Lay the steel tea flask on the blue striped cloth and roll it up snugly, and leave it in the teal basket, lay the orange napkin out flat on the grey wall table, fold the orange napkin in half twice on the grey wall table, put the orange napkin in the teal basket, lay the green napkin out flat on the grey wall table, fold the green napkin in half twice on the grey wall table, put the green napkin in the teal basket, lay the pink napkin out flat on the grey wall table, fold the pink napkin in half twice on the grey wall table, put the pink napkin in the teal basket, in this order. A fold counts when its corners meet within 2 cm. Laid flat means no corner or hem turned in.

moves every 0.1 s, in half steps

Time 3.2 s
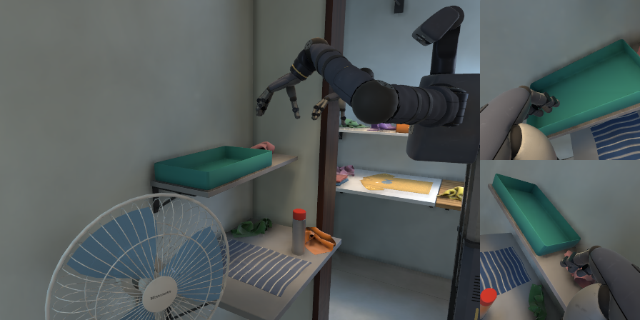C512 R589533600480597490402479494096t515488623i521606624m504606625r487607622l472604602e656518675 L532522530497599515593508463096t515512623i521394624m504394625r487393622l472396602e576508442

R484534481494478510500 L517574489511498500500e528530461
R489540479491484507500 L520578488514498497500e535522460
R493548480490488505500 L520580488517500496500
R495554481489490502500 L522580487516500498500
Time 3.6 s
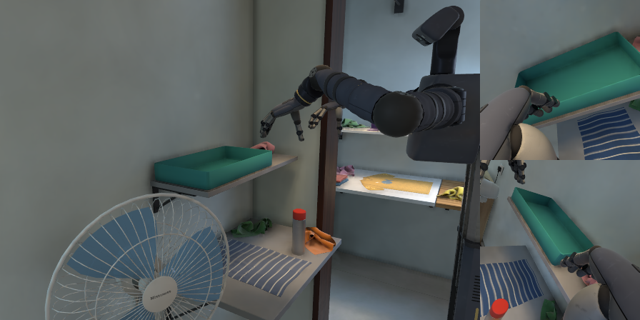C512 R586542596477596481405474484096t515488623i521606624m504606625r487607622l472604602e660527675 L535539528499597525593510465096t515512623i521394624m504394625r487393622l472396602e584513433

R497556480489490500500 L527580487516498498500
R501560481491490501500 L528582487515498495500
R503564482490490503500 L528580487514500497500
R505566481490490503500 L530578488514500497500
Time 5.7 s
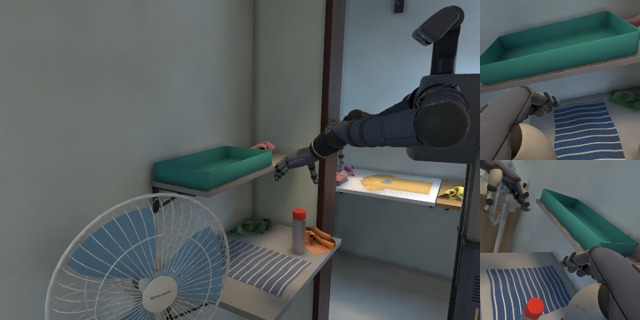C512 R587567586480592466408470475096t515488623i521606624m504606625r487607622l472604602e669543673 L546571524503590544594512468096t515512623i521394624m504394625r487393622l472396602e601517421

R505500493494502498500
R508498490489502496500e496496500
R510498485482504491500e496494500
R512496479476506489500e498500499
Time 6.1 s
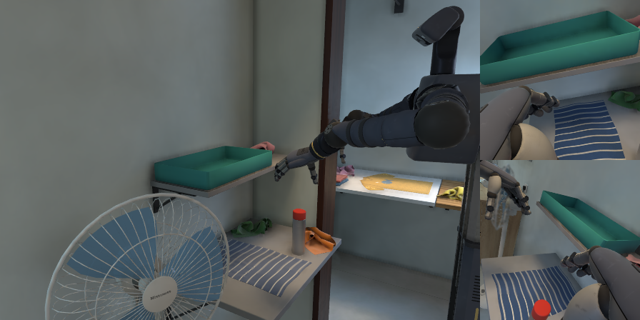C512 R588567584483589459406472479096t515488623i521606624m504606625r487607622l472604602e669543673 L546571524503590544594512468096t515512623i521394624m504394625r487393622l472396602e601517421

R517494472470506484500e499504497
R519492469465508480500e498504499
R519488467459510478500e499504497
R520484465454510474500e499504497
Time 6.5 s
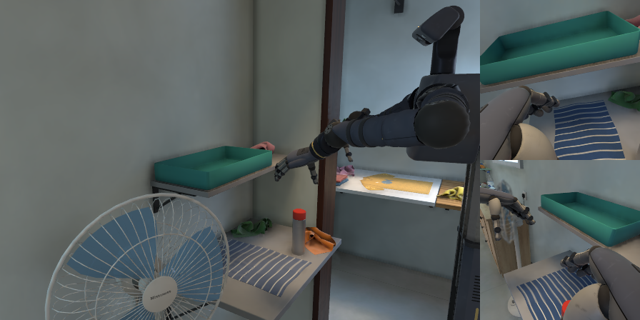C512 R592564576492577437402482491096t515488623i521606624m504606625r487607622l472604602e670544672 L546571524503590544594512468096t515512623i521394624m504394625r487393622l472396602e601517421

R521480463450512468500e498504499
R523476464445512464500e499504497
R523472464443514459500e499504497
R519466467440514455500e499504497
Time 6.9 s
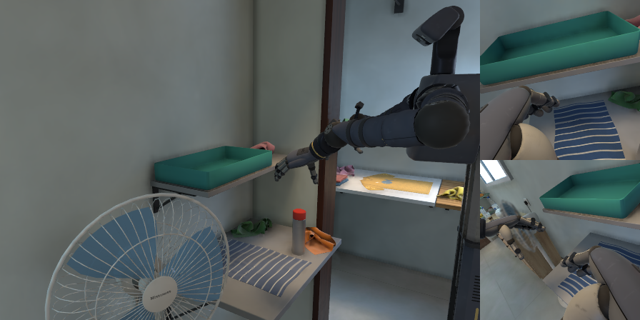C512 R597557567502547412401510503096t515488623i521606624m504606625r487607622l472604602e670545672 L546571524503590544594512468096t515512623i521394624m504394625r487393622l472396602e601517421

R516462470435514451500e499504497
R514462475434514444500e499506497
R512460481431514439500e499506497
R508458486428514436500e499504497
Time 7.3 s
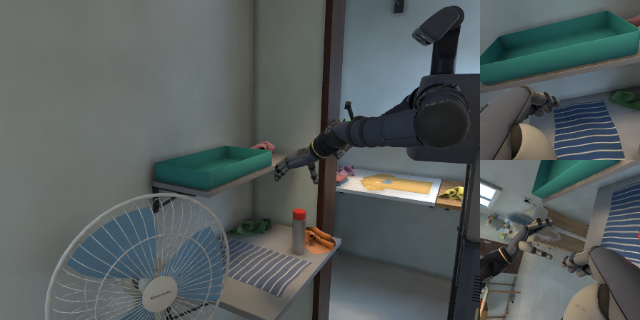C512 R599546561500497400414551498096t515488623i521606624m504606625r487607622l472604602e671546672 L546571524503590544594512468096t515512623i521394624m504394625r487393622l472396602e601518421

R504460491427512433500e499504497
R499462497427512429500e499506497
R495466502428510427500e499506497
R493472508426508424500e499504497
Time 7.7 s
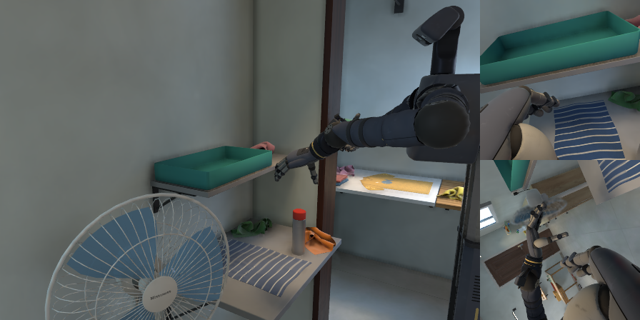C512 R597536562476450417450580466096t515488623i521606624m504606625r487607622l472604602e673548671 L546571524503590544594512468096t515512623i521394624m504394625r487393622l472396602e601517421

R489478511425506423500e497506497
R486484514423504423500e497508497
R485490516423504423500e497508497
R485496518425502423500e498510495
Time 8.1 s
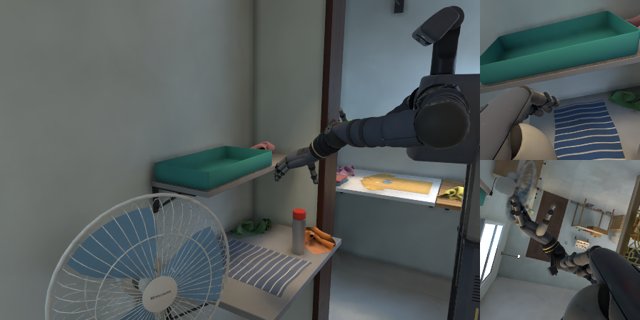C512 R592532567437437454493563423096t515488623i521606624m504606625r487607622l472604602e673548671 L546571524503590544594512468096t515512623i521394624m504394625r487393622l472396602e601518421

R487502516424500425500e500514494
R487508516423500427500e500512494
R486514518424500430500e500512494
R488518519425500434500e500512494
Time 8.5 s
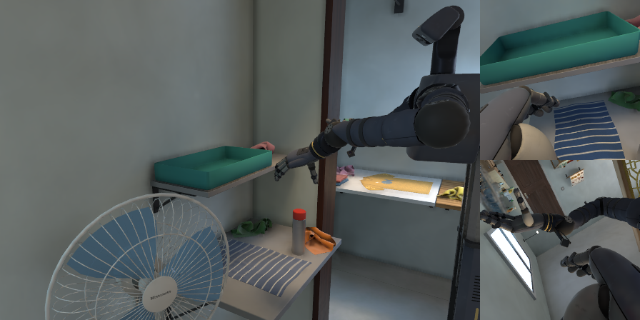C512 R587535573407465484514506401096t515488623i521606624m504606625r487607622l472604602e674550670 L546571524503590544594512468096t515512623i521394624m504394625r487393622l472396602e601517421

R491520518426500437500e501510496
R494524515429500440500e501508496
R497526514431500445500e501508496
R497524514433502451500e501508496
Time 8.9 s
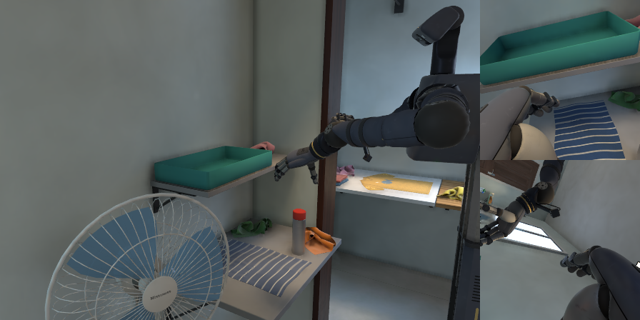C512 R584541577400506492504448414096t515488623i521606624m504606625r487607622l472604602e675552670 L546571524503590544594512468096t515512623i521394624m504394625r487393622l472396602e601518421

R497524514436504454500e501506498
R499524513441504458500e501506496
R500522511444504461500e501506498
R500520511449504465500e499504497
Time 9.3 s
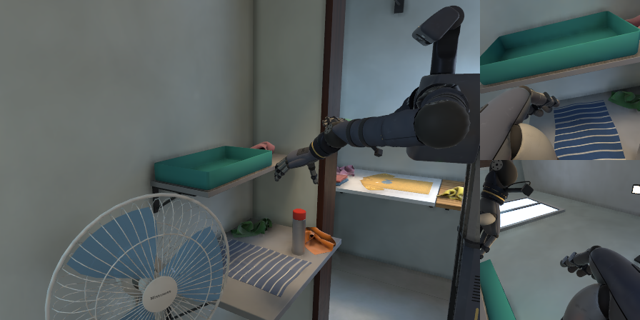C512 R583547580407534486479418447096t515488623i521606624m504606625r487607622l472604602e676553669 L546571524503590544594512468096t515512623i521394624m504394625r487393622l472396602e601517421

R503520510456504470500e501504498
R503518510461504474500e501502498
R503516508466506478500e498502499
R504514506470506482500e496502499
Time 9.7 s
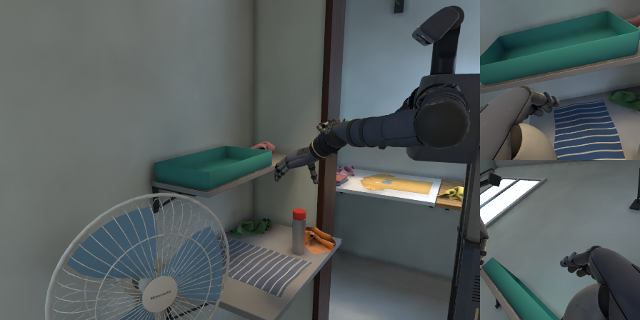C512 R583552581415546476459412475096t515488623i521606624m504606625r487607622l472604602e677554669 L546571524503590544594512468096t515512623i521394624m504394625r487393622l472396602e601517421

R503510503477504487500
R503508503485502490500
R503506503490502494500
hold
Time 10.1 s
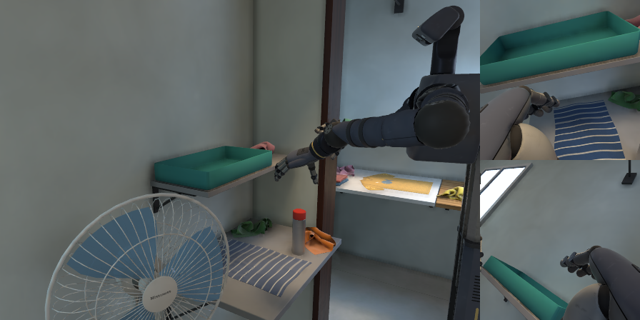C512 R584553582418550471451413488096t515488623i521606624m504606625r487607622l472604602e678555668 L546571524503590544594512468096t515512623i521394624m504394625r487393622l472396602e601517421

R502502501498500499500
hold
hold
hold
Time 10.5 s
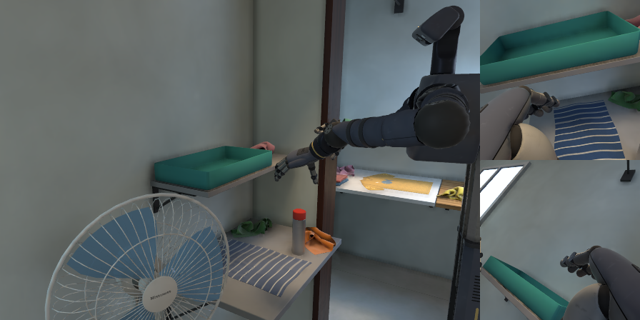C512 R583554582419550470451414489096t515488623i521606624m504606625r487607622l472604602e678555668 L546571524503590544594512468096t515512623i521394624m504394625r487393622l472396602e601517421

Re507514492
R504500500e523538479
Re534550468 L504500501
Re535552460
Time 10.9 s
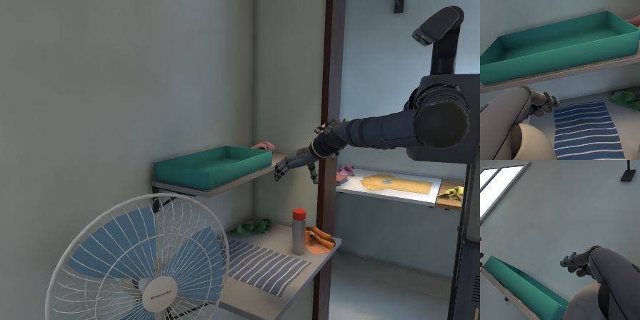C512 R584553582419550470451414489096t515488623i521606624m504606625r487607622l472604602e683561664 L546571524503590544594512468096t515512623i521394624m504394625r487393622l472396602e601518421

Re534552457
Re531552454
Re528548451
Re523544451
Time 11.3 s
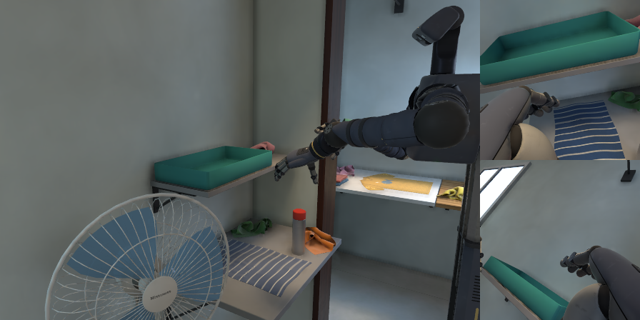C512 R584553582419550470451414489096t515488623i521606624m504606625r487607622l472604602e691572654 L546571524503590544594512468096t515512623i521394624m504394625r487393622l472396602e601518421

Re520540450
Re517538451
Re515534450
Re513530451
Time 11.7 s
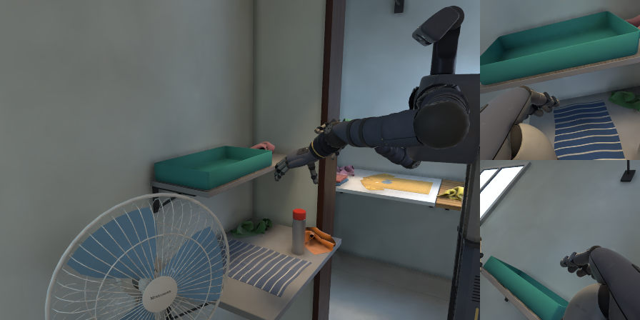C512 R584553582419550470451414489096t515488623i521606624m504606625r487607622l472604602e696581643 L546571524503590544594512468096t515512623i521394624m504394625r487393622l472396602e601518421

Re510528452
Re506526451
Re504524450
Re502520456
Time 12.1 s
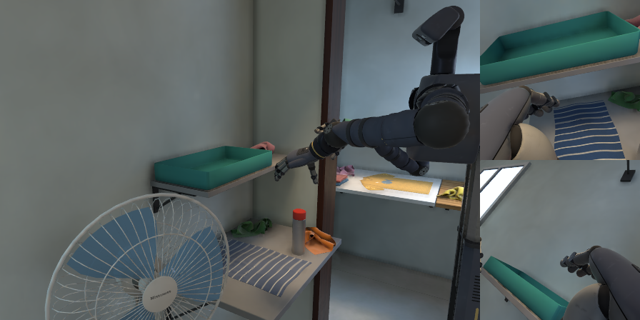C512 R584553582419550470451414489096t515488623i521606624m504606625r487607622l472604602e699587631 L546571524503590544594512468096t515512623i521394624m504394625r487393622l472396602e601518421

hold
hold
hold
hold
hold
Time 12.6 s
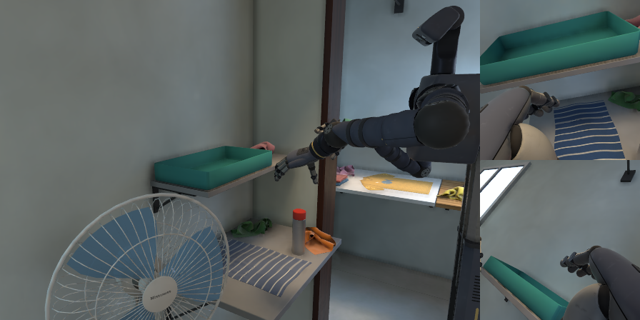C512 R584553582419550471451414489096t515488623i521606624m504606625r487607622l472604602e700588628 L546571524503590544594512468096t515512623i521394624m504394625r487393622l472396602e601518421

hold
Le496514505
Re492502499
Le498518506
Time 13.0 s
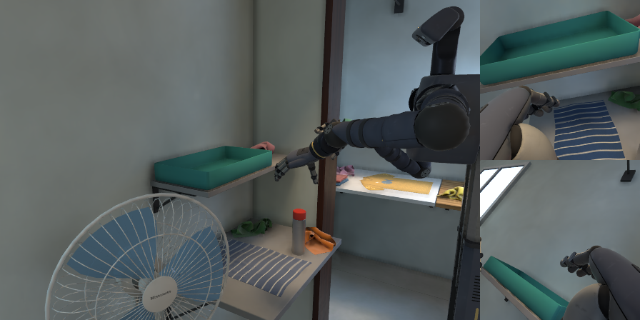C512 R584553582419550470451414489096t515488623i521606624m504606625r487607622l472604602e700588628 L546571524503590544594513468096t515512623i521394624m504394625r487393622l472396602e601518421

Le499526504
hold
Le499526504
Le500534504
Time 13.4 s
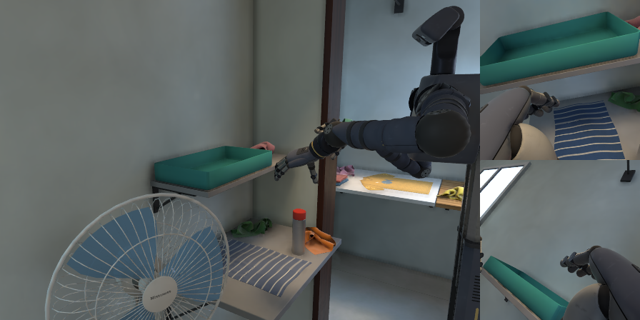C512 R584553582419550470451414489096t515488623i521606624m504606625r487607622l472604602e700588628 L546571524503590544594512468096t515512623i521394624m504394625r487393622l472396602e602522420

Le500532504
Le502538505
Le504544506
Le506550507
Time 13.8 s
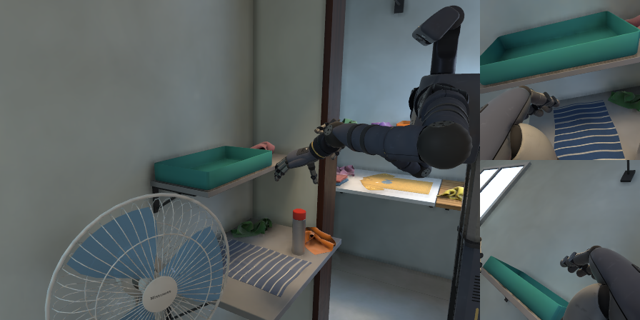C512 R584553582419550471451414489096t515488623i521606624m504606625r487607622l472604602e700588628 L546571524503590544594512468096t515512623i521394624m504394625r487393622l472396602e603528421

Le509560510
Le511572515
Le514580520
Le515586527
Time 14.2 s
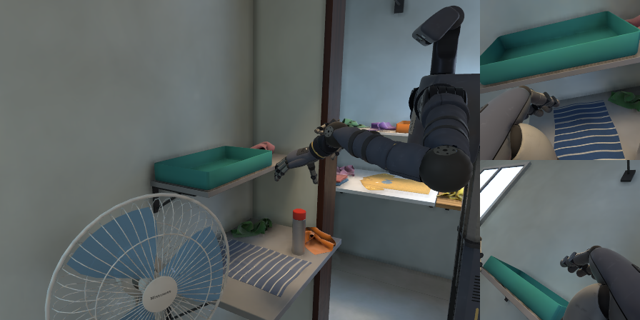C512 R584553582419550471451414489096t515488623i521606624m504606625r487607622l472604602e700588628 L546571524503590544594512468096t515512623i521394624m504394625r487393622l472396602e607540423

Le516590536
Le518592543
Le515590551
Le512584558
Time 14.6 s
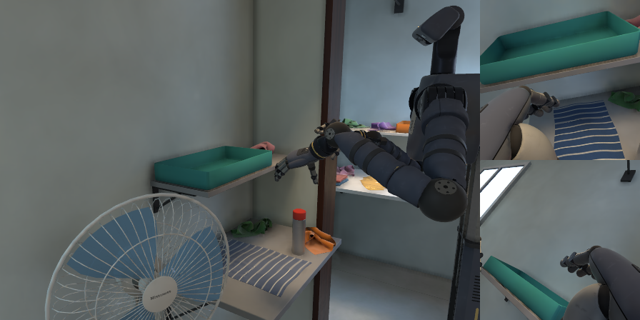C512 R584554582419550471451414489096t515488623i521606624m504606625r487607622l472604602e700588628 L547571524503590544594512468096t515512623i521394624m504394625r487393622l472396602e612560431

L502500501e511580565
Le511576571
Le508562568
hold
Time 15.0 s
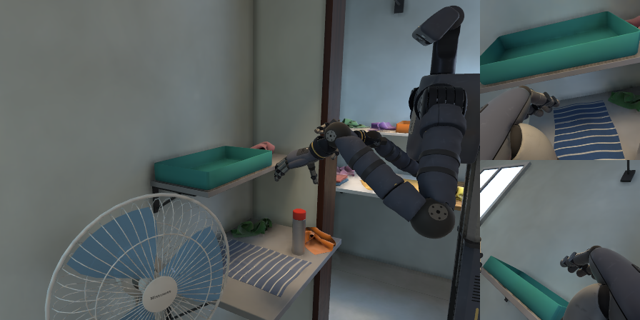C512 R584553582419550471451414489096t515488623i521606624m504606625r487607622l472604602e700588628 L546571524503590544594512468096t515512623i521394624m504394625r487393622l472396602e615575445

hold
hold
hold
B500500503
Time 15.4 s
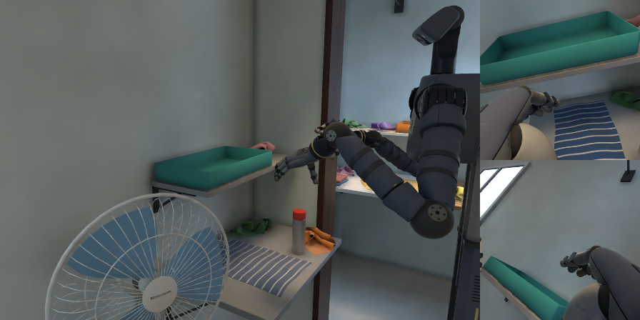C512 R584553582419550470451414489096t515488623i521606624m504606625r487607622l472604602e700588628 L546571524503590544594512468096t515512623i521394624m504394625r487393622l472396602e615576446

B500500509
B500500516
B500500522
L503500497502498501500 B500500529
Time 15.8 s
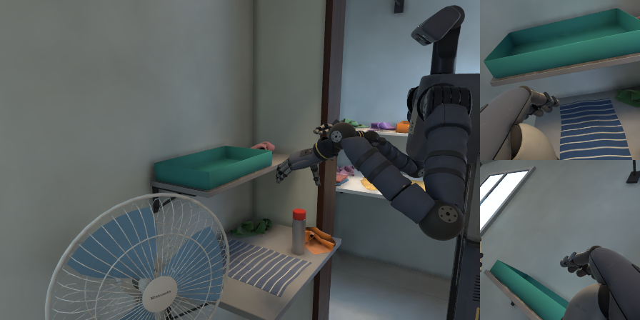C512 R581553577420550466452414486096t515488623i521606624m504606625r487607622l472604602e696588629 L547571517501590544596512473096t515512623i521394624m504394625r487393622l472396602e619576443

B500500535
L505500498500500500500 B500500541
B500500546
R503500499 L503502499 B500500552
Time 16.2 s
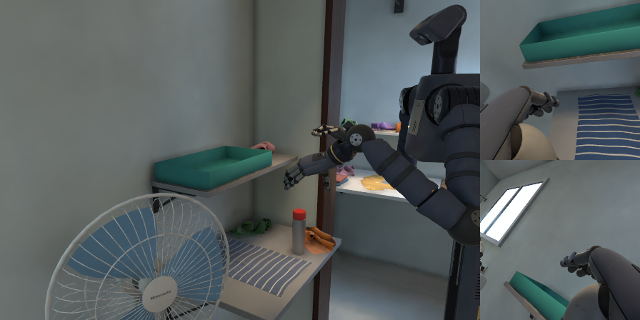C512 R577553564425550456454414480096t515488623i521606624m504606625r487607622l472604602e685588630 L552571499495590544598513487096t515512623i521394624m504394625r487393622l472396602e632576436

B500500557
R503502499 B500500562
B500500566
B500500569
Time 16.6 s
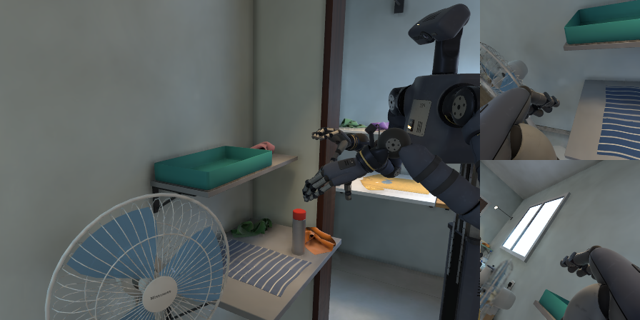C512 R574553543436550442459414471096t515488623i521606624m504606625r487607622l472604602e668588630 L562571475486590542599513506096t515512623i521394624m504394625r487393622l472396602e652576430

B500500572
L504500501 B500500576
B500500579
B500500580
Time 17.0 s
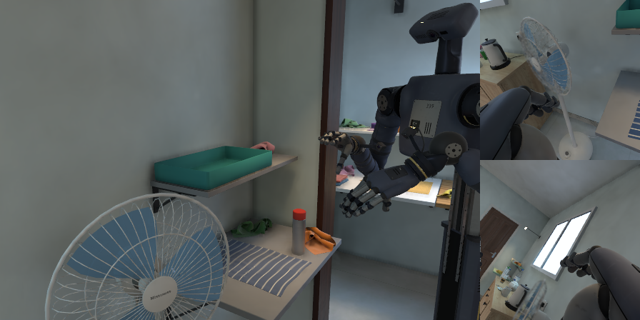C512 R576554518451550429467414462096t515488623i521606624m504606625r487607622l472604602e647588624 L580571449477590538595512529096t515512623i521394624m504394625r487393622l472396602e678576426

B500500581
R504500501 L504500501 B500500583
B500500584
B500500583
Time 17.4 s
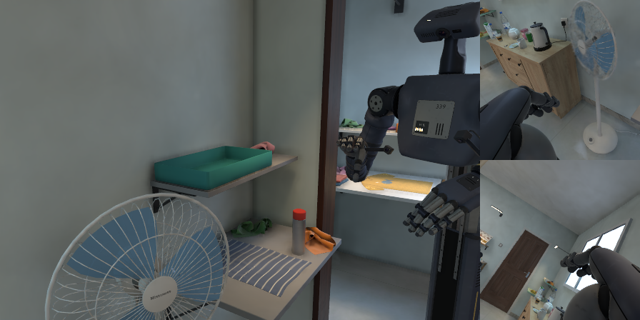C512 R584553493471550418477414455096t515488623i521606624m504606625r487607622l472604602e626588613 L606571427468590530584513552096t515512623i521394624m504394625r487393622l472396602e706576430

B500500582
B500500580
B500500578
B500500576
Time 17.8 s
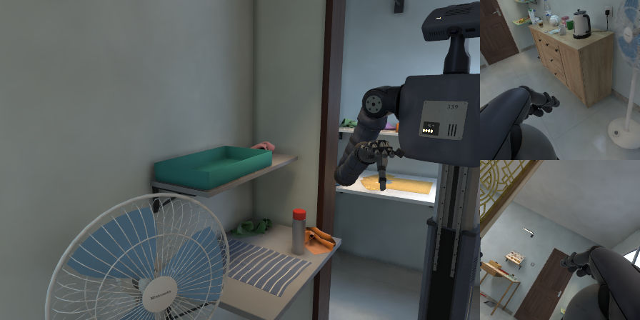C512 R598553471492550414489414451096t515488623i521606624m504606625r487607622l472604602e609588598 L635571413461590522569513571096t515512623i521394624m504394625r487393622l472396602e732576440

B500500574
B500500571
B500500567
B500500562
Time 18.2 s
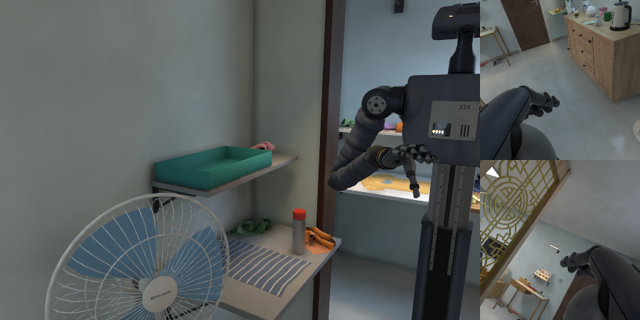C512 R615553455510550414500414450096t515488623i521606624m504606625r487607622l472604602e598588581 L663571406458590513552513584096t515512623i521394624m504394625r487393622l472396602e753576454

B500500557
B500500552
B500500547
R499502504 L499502502 B500501541
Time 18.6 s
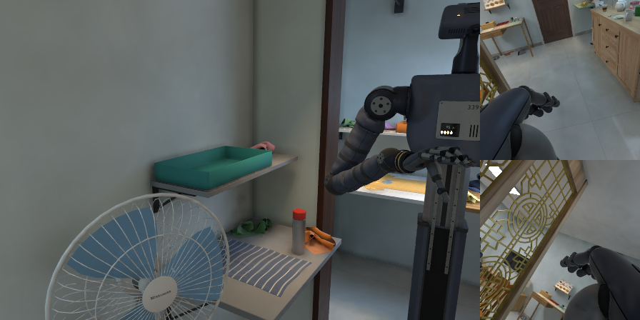C512 R628553446524550417508414450096t515488623i521606624m504606625r487607622l472604602e592588568 L684571405456590506538513592096t515512623i521394624m504394625r487393622l472396602e765576468

B500501535
L499500504 B500501529
B500501523
B500501517
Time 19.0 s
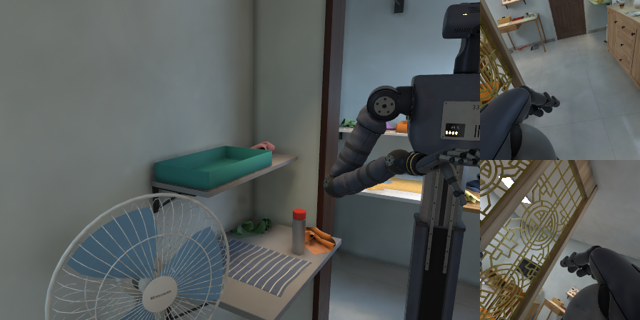C512 R636553443530550419512414451096t515488623i521606624m504606625r487607622l472604602e589588559 L695571406456590502530513594096t515512623i521394624m504394625r487393622l472396602e771576476

L499500502 B500501510
B501501504
R499500504 B508501500
B519501499
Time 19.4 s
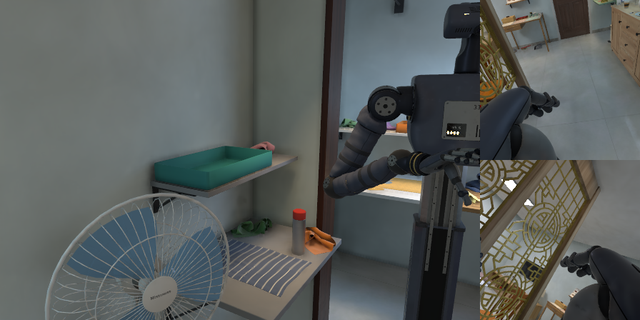C512 R637553441532550419513413452096t515488623i521606624m504606625r487607622l472604602e588588556 L696570405456590501529513595096t515512623i521394624m504394625r487393622l472396602e772576477

B532500497
B543500495
B552500496
B558500497
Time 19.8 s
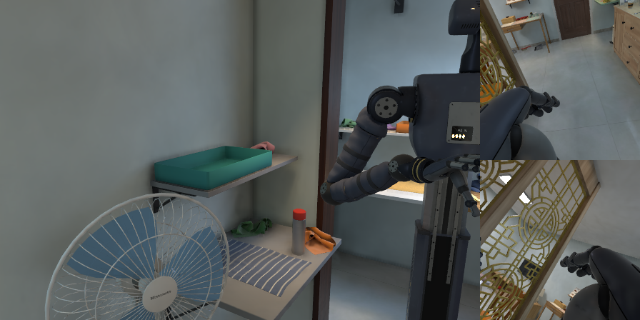C512 R629553421532550419513413451096t515488623i521606624m504606625r487607622l472604602e581588539 L689571385456590501529513595096t515512623i521394624m504394625r487393622l472396602e766576460

B561500497
B560500497
B558500498
R497504492 B552499498
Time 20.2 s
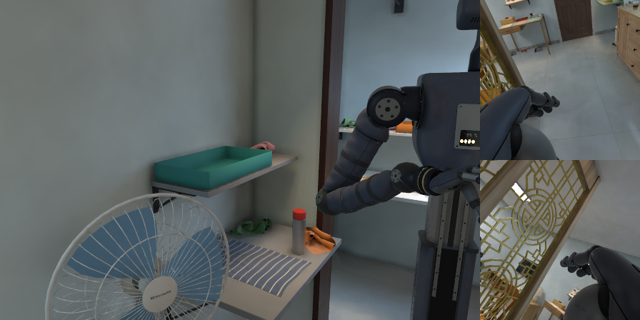C512 R620554396532550419513414451096t515488623i521606624m504606625r487607622l472604602e572588513 L680571361456590502529513595096t515512623i521394624m504394625r487393622l472396602e756576434

B543499498
B533499500
B520500501
L505496510 B507500500
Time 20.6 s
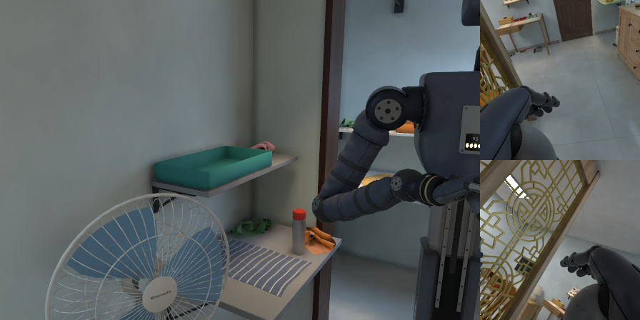C512 R615554384531550419512414451096t515488623i521606624m504606625r487607622l472604602e566588500 L674571349456590502529512595096t515512623i521394624m504394625r487393622l472396602e751576419

B500500497
B499500493
B500500486
B500500479
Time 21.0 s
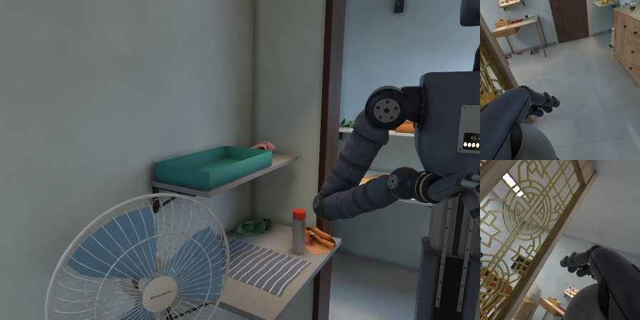C512 R613553387529550418511413451096t515488623i521606624m504606625r487607622l472604602e567588502 L670571349456590503533513594096t515512623i521394624m504394625r487393622l472396602e749576417

B500500473
B500500467
L499498504 B500500462
R499498504 B500500456
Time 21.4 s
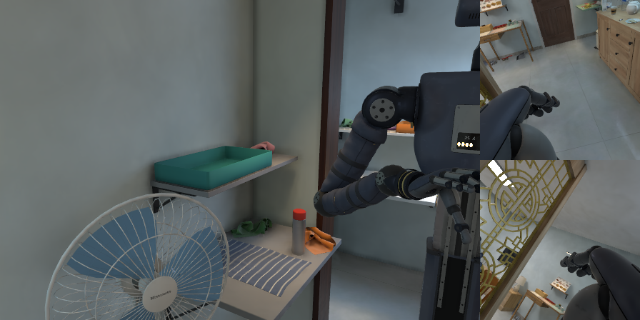C512 R603553392520550416505413450096t515488623i521606624m504606625r487607622l472604602e570588511 L656571349456590508542513590096t515512623i521394624m504394625r487393622l472396602e742576408

R497500501 L498500499 B500500451
B500500446
B500500441
B500500437
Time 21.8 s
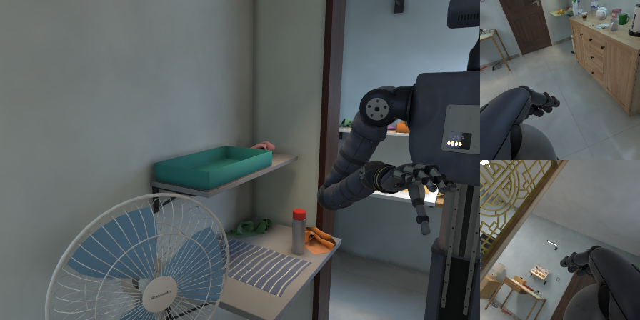C512 R588554403505550413497414450096t515488623i521606624m504606625r487607622l472604602e576588525 L633571350459590515557513581096t515512623i521394624m504394625r487393622l472396602e729576395

B500500433
B501500430
L499500502 B501500427
B500500424
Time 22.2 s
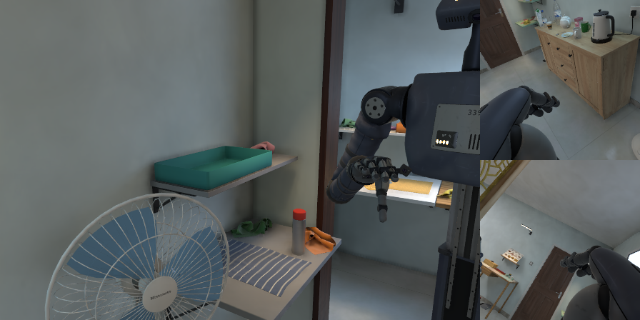C512 R572554420486550415486414452096t515488623i521606624m504606625r487607622l472604602e587588541 L605571359463590524574513566096t515512623i521394624m504394625r487393622l472396602e708576381

R499500502500502500500 B500500421
L499498502 B500500420
B500500418
B500500417
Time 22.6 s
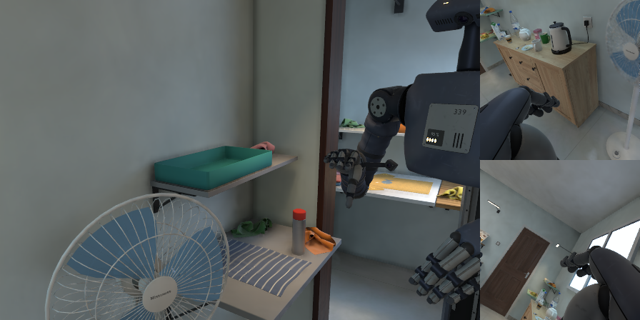C512 R560554443464550421474413457096t515488623i521606624m504606625r487607622l472604602e605588557 L576571376470590533588513546096t515512623i521394624m504394625r487393622l472396602e682576372

B500500417
B500500417
B501500416
B501500417
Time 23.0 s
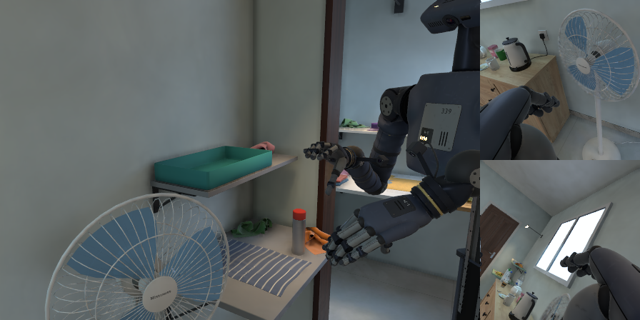C512 R553554470445550433464413465096t515488623i521606624m504606625r487607622l472604602e626588568 L552571400479590539597513522096t515512623i521394624m504394625r487393622l472396602e653576369

B500500419
B500500420
B500500422
B500500425
